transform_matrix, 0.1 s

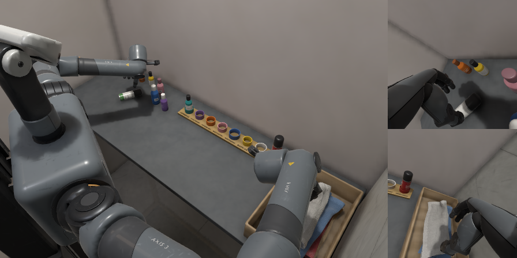R 567 -259 207, -1 -2 -100, 99 -11 -1, 58, tips 17 9 124, 27 84 125, 6 84 125, -16 84 121. L 377 628 98, -26 2 -97, -9 -100 0, 56, tips 17 -10 124, 27 -83 124, 6 -83 125, -16 -83 121. Base. Camera 150 -534 933, 29 63 -72, 89 -46 -4
right matrix: 0.110 0.994 -0.009 0.567 0.994 -0.111 -0.020 -0.259 -0.021 -0.007 -1.000 0.207; gripper: 0.058; thumb: 0.017 0.009 0.124; index: 0.027 0.084 0.125; middle: 0.006 0.084 0.125; ring: -0.016 0.084 0.121
left matrix: 0.962 -0.091 -0.258 0.377 -0.088 -0.996 0.023 0.628 -0.259 0.000 -0.966 0.098; gripper: 0.056; thumb: 0.017 -0.010 0.124; index: 0.027 -0.083 0.124; middle: 0.006 -0.083 0.125; ring: -0.016 -0.083 0.121
base: 0.000 0.000 0.000

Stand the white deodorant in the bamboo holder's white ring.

right thumb: 0.017 0.010 0.124; index: 0.027 0.083 0.125
left matrix: 0.961 -0.087 -0.264 0.376 -0.085 -0.996 0.018 0.629 -0.265 0.005 -0.964 0.089; thumb: 0.017 -0.011 0.124; index: 0.027 -0.082 0.124
